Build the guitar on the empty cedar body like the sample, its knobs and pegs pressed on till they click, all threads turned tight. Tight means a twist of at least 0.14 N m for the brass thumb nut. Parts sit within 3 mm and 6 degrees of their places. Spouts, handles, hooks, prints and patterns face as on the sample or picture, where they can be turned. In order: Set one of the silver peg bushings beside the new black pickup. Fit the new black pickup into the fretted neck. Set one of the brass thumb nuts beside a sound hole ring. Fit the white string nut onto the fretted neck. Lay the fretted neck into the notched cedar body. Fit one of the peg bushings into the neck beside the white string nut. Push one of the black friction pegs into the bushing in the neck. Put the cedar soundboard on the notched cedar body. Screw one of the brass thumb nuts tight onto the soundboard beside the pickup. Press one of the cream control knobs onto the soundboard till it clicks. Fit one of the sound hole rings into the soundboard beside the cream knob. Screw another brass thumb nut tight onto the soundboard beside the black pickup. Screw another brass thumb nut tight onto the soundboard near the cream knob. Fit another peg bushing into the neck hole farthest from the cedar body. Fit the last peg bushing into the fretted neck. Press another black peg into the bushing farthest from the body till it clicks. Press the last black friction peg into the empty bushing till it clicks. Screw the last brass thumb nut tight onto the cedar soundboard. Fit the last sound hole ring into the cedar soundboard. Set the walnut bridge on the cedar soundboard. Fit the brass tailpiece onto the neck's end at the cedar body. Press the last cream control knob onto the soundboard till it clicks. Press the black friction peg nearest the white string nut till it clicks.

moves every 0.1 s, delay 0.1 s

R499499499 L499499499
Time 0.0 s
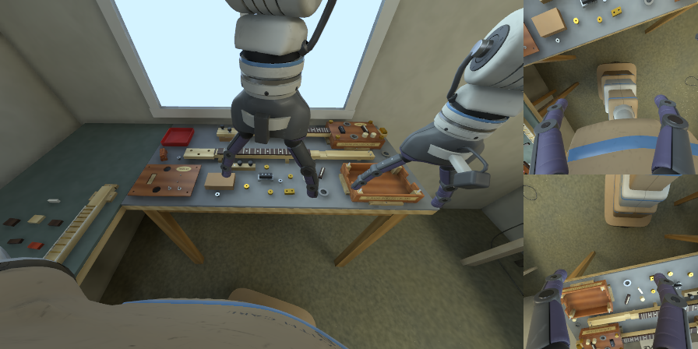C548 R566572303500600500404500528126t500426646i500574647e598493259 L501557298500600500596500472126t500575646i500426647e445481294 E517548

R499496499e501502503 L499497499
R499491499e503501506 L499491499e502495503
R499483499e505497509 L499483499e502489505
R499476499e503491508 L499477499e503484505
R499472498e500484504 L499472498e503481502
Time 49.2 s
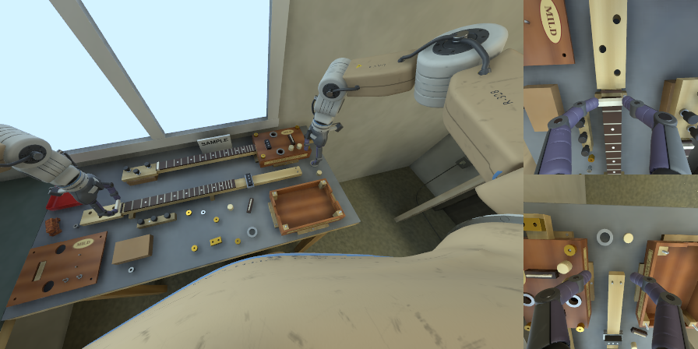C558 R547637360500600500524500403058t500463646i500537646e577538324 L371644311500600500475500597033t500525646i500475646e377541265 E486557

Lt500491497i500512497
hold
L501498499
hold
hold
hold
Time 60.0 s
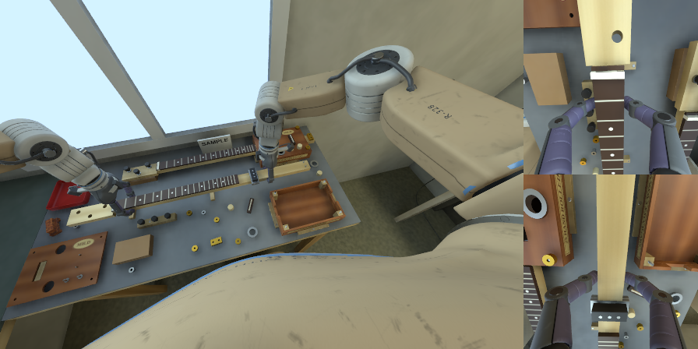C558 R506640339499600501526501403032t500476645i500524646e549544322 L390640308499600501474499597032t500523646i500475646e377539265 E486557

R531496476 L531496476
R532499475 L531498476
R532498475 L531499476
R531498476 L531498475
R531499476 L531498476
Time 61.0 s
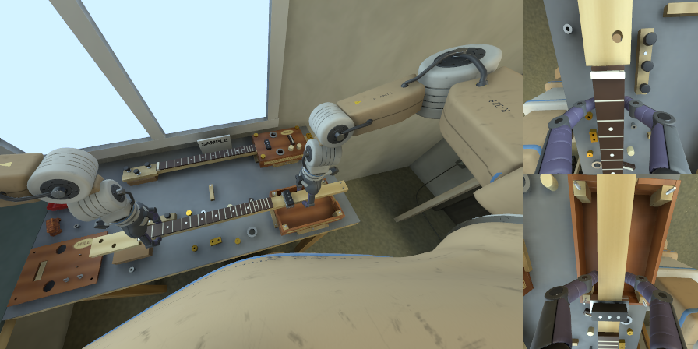C558 R535641316499600500525501403032t500476645i500524646e580544323 L419641286499600501474499597032t500523646i500475646e378542267 E486557

R507508494 L506509494
R503506497 L503506496
R502504498500500499500 L501503498
hold
hold
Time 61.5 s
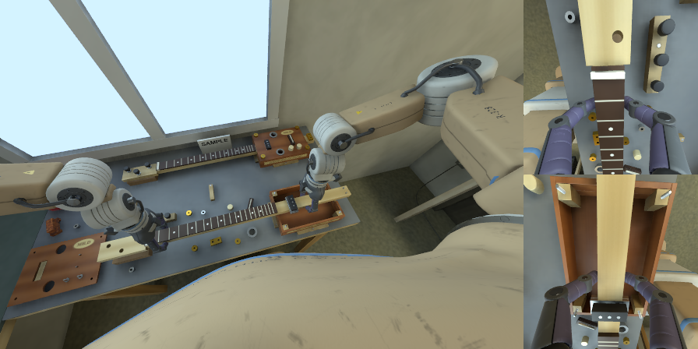C558 R538645314500600500525500403032t500476645i500524646e583547322 L422645284500600500474500597032t500523646i500475646e380546268 E486557

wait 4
R500499499 L499499500
R499500500 L498501501
R498502500 L498502501500501500500
R499503500 L498502501
R500503499 L499503501
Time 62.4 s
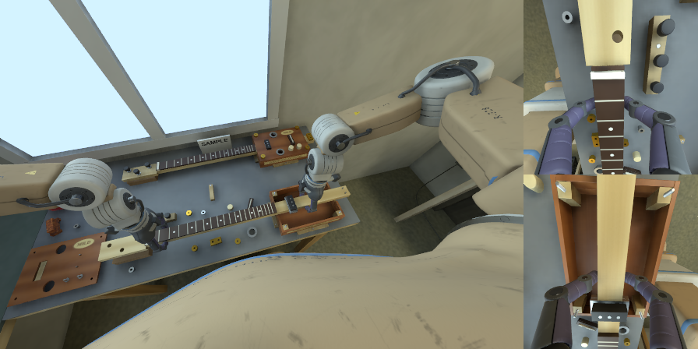C558 R537646315500600500525500403032t500476645i500524646e582548322 L421646285500600500475500597032t500523646i500475646e380547268 E486557

R500503499500501500500 L499503500
R500503499e498500501 L500503499
R501503499e498499501 L500503499
R501503499 L501503499
R501498499 L500496499
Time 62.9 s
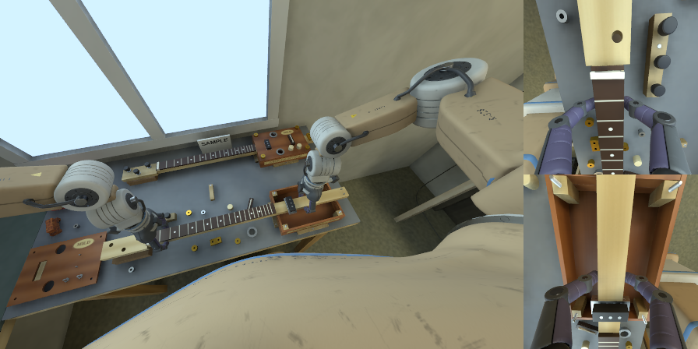C558 R537648315500600500524500403032t500476645i500524646e581548323 L421648285500600500475500597032t500523646i500475646e380548268 E486557

hold
Lt500480492i500534485
hold
hold
hold
hold
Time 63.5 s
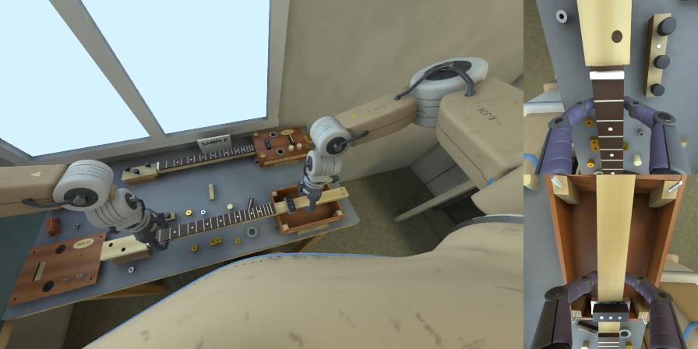C558 R537648315500600500525500403032t500476645i500524646e581548322 L421648285500600500475500597032t500523645i500475646e380548268 E486557

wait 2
L501498499
L501499498
R502499498
hold
L501498498
R501499498
R501499498 L501499499
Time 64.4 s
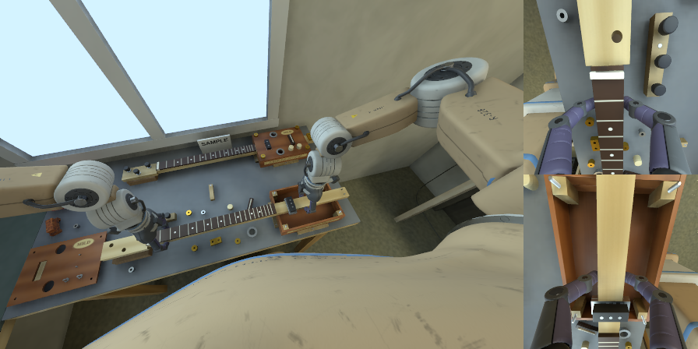C558 R537648315500600500525500403032t500476645i500524646e581548322 L421648285500600500475500597032t500523645i500475646e380548268 E486557

R501499499
R501500499 L500500499
R501502499 L500502499
R500504499 L500503499
R500504499 L500504499
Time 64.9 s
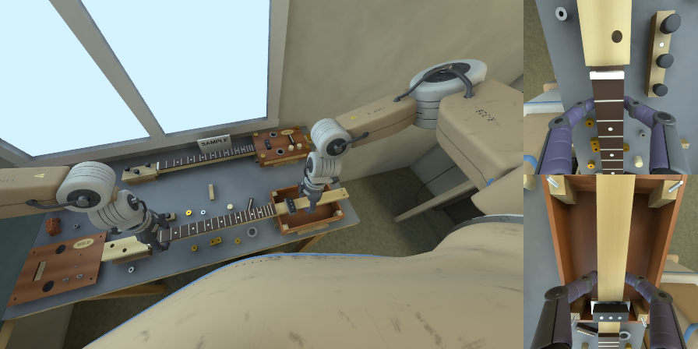C558 R538649314500600500524500403032t500476646i500524646e581550322 L421649285500600500475500597032t500523645i500475646e381549268 E486557

R501503499 L500504499
R501503499 L500504499
R501503499 L500503499
R500503499 L500502499
R500502499 L500501499
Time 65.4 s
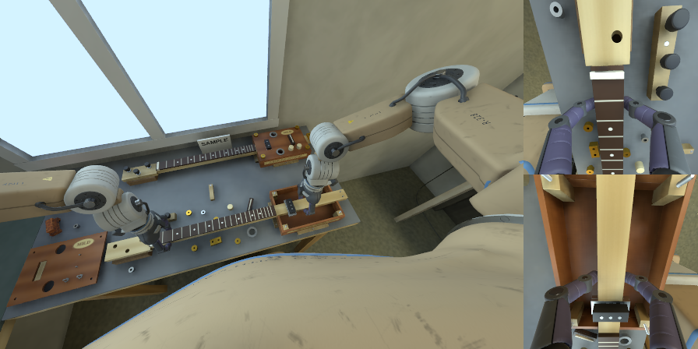C558 R538652314500600500524500403032t500476646i500524646e581551322 L421652285500600500475500597032t500523645i500475646e381551268 E486557

L500500499
hold
hold
Rt500511497i500483495 Lt500489497i500518495
Rt500500499i500499500 Lt500499500i500500501
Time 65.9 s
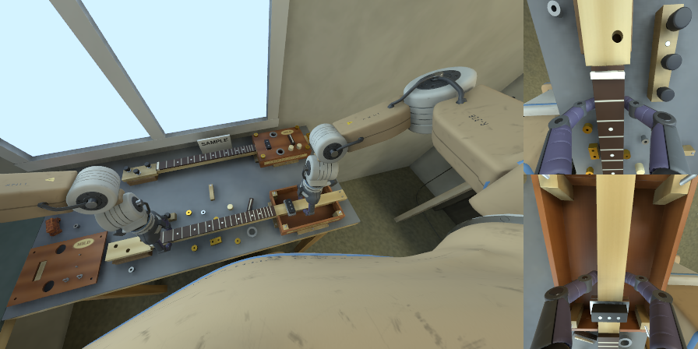C558 R537653315500600500524500403032t500476646i500524646e581552322 L421653285500600500475500597032t500523646i500475646e381551268 E486557

Rt500498500i500502500 Lt500502500i500498500
R501497499t500496500i500504500 L500498499t500504500i500496500
R501491499t500495500i500506500 L500492499t500507499i500495499
R500484499t500494500i500506500 L501484499t500507500i500495500
R500477499t500497500i500503500 L501476499t500504500i500497500
R500472499 L501471499i500499500
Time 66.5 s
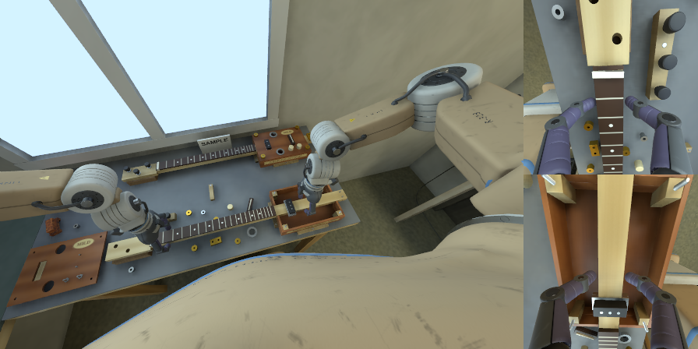C558 R538650315500600500524500403044t500469646i500530646e581550322 L421650285500600500475500597045t500531645i500469646e380549268 E486557

R500474499500500500500 L500474499
R500478499 L500478500
R501486499 L501485499
R501491499500500500500 L501491499
hold
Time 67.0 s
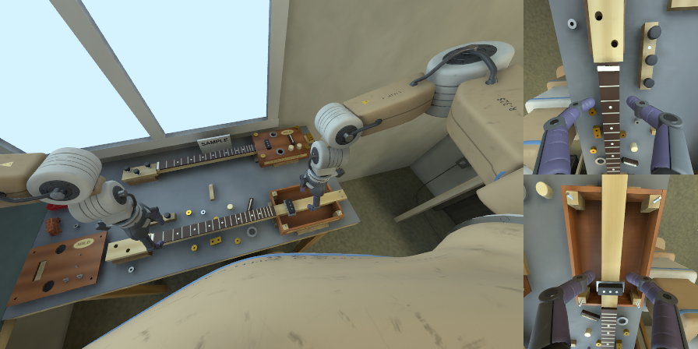C558 R538638315500600500524500403047t500468646i500531646e583542323 L421638285500600501475499597047t500532646i500468646e379542268 E486557

L500498499
hold
L500499499500500499500
hold
hold
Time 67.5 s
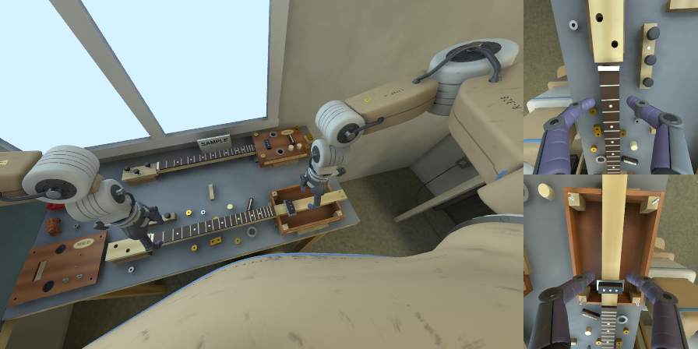C558 R538637315500600500525500403047t500468646i500531646e583542323 L421637285500600500475500597047t500532646i500468646e378541267 E486557

hold
hold
R499499499
R498499499 L500499499
hold
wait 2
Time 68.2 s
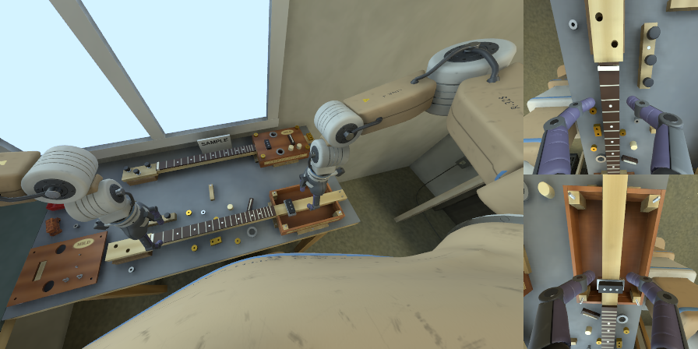C558 R537637315500600500525500403047t500468646i500531646e583542323 L421637285501600500475500597047t500532646i500468646e378542267 E486557

B500502502
B501509509
B502518518
L497500498500500500500 B503528527
B503538537
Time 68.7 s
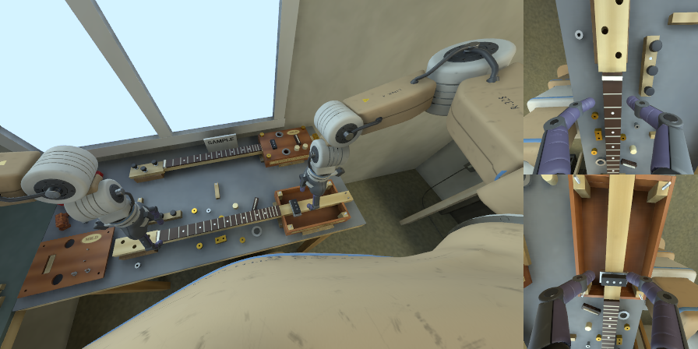C558 R536638315499600500525500403047t500468646i500531646e583542322 L420637285500600500475500597047t500532646i500468646e378541268 E486557

B504545544
B504552552
L501498499 B504559559
B504564563
B504567566
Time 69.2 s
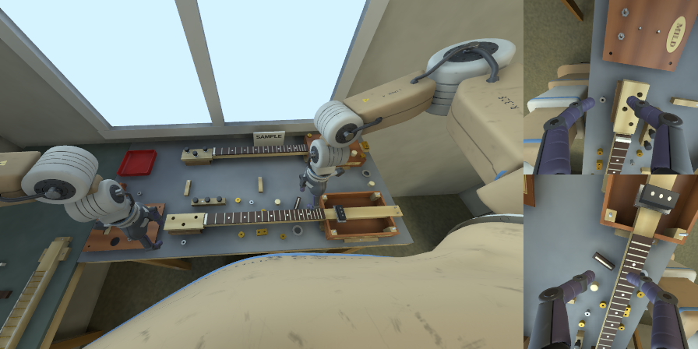C558 R537637314500600500525500403047t500468646i500531646e587542321 L421637285500600500475500597047t500532646i500468646e382542270 E486557

B504570569
B504571570
B504569568
B504567566
B504564563
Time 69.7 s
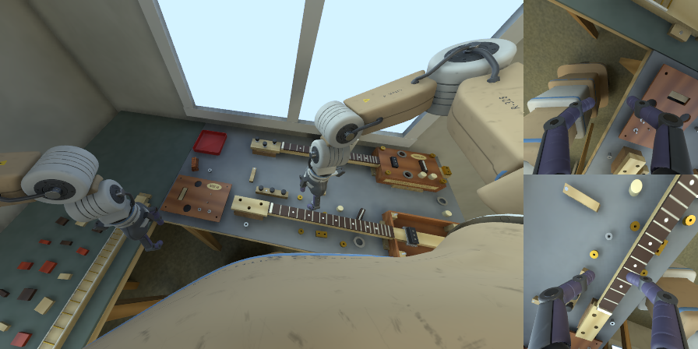C558 R537637314500600500524500403047t500468646i500531646e589542321 L421638285500600500475500597047t500532646i500468646e383541270 E486557

B503560559
B503552552
B503545545
B503536535
B503528527
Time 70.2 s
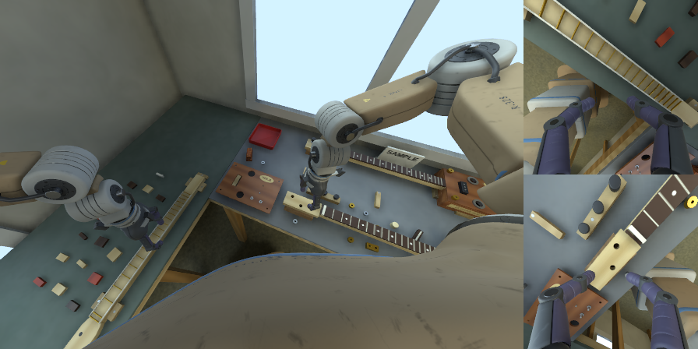C558 R538637315500600500525500403047t500468646i500531646e588542322 L422638285501600500475500597047t500532646i500468646e382541269 E486557

B502518518
B501509509
hold
hold
hold
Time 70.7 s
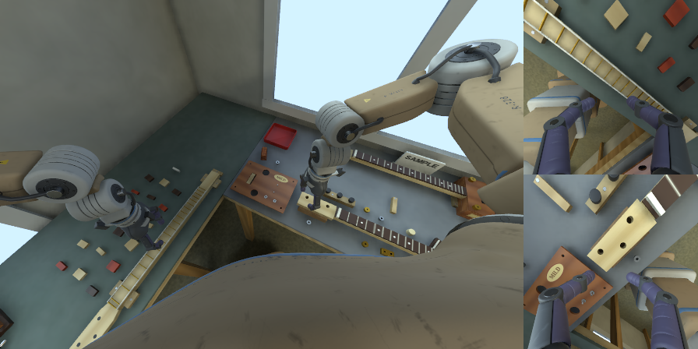C558 R538637315500600500524500403047t500468646i500531646e584542323 L422637285500600500475500597047t500532646i500468646e379541268 E486557

hold
R506499499 L499499499
R515500499t500504500i500496500
R526501499
R534502499500499500500t500504500i500496500
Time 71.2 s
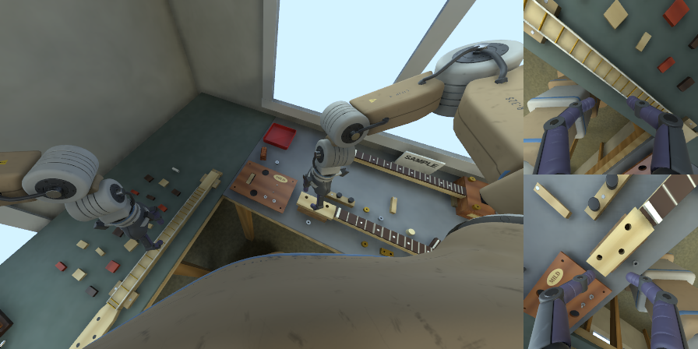C558 R541638315500600500525500403043t500470646i500530646e586542322 L421637285500600500475500597047t500532646i500468646e379541267 E486557

R543503499t500504500i500496500
R549503499500499500500t500504500i500496500
R552503499500499500500t500504500i500496500
R553504497t500502500
R555504493500499499500t500508498i500487497
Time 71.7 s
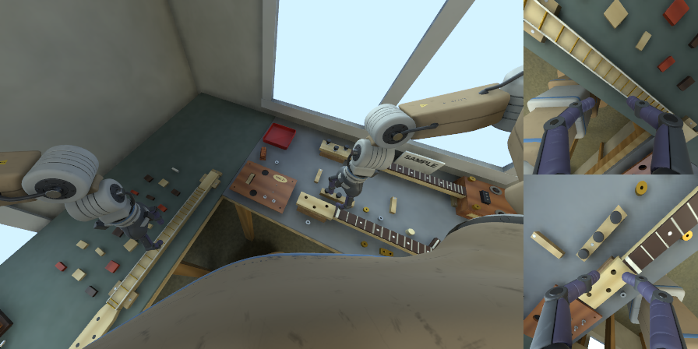C558 R565640315499600500526500403031t500476646i500524646e608542311 L421637285500600500475500597047t500532646i500468646e378541267 E486557

R553504490t500503499i500495499
R552504486500499500500t500511497i500484495
R549504483500499500500t500497502i500505502
R546504481t500496502
R541505482501499499500
